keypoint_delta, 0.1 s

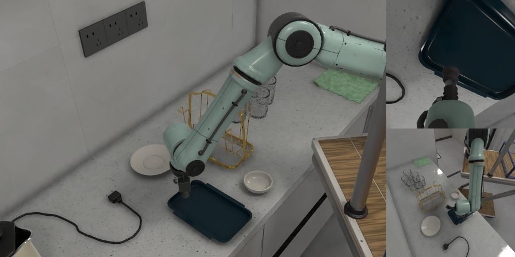R -68 902 840, 0 100 0, 100 0 7, 40. Camera 955, -3 62 78, 100 5 0

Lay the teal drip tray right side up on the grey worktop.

R510502496500501501500501501
